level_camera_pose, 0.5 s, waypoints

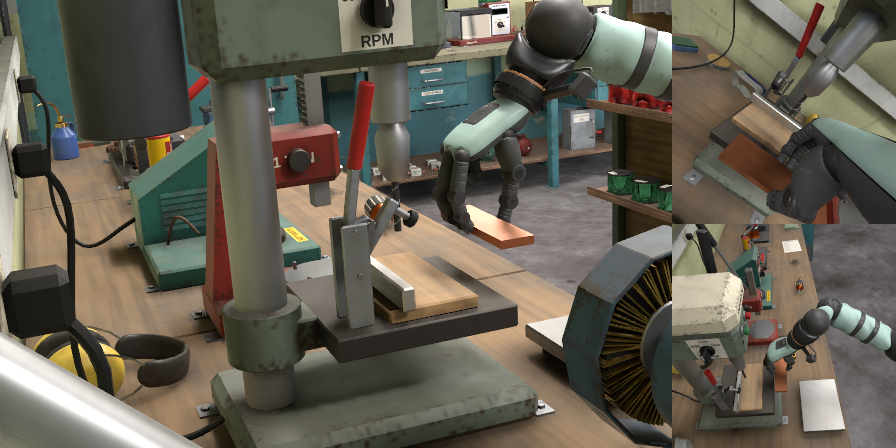R 149 286 1032, -1 100 -2, -95 -1 -32, 34, tips 15 21 124, 22 70 125, 5 69 125, -12 43 56, -28 40 51. Base. Camera 1361, -2 26 96, 100 8 0
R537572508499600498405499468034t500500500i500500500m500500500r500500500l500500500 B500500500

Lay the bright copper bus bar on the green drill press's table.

R527574505499600498405499468019t505537487i498480494m500482493r500499500
